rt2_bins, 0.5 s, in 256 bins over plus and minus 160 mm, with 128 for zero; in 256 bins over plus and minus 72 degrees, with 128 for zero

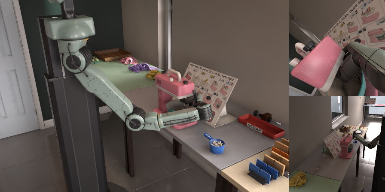R 157 564 945, -95 -25 -20, -25 97 -2, 0, tips 24 44 129, 26 63 131, 8 54 77, -14 51 68. Base. Camera 1275 -300 1549, -81 44 -39, 49 87 -3

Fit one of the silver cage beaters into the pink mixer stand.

0 123 126 133 124 141 132 254 128 128 128 128 128 128 128 128 128 128 128 128 128 128 128
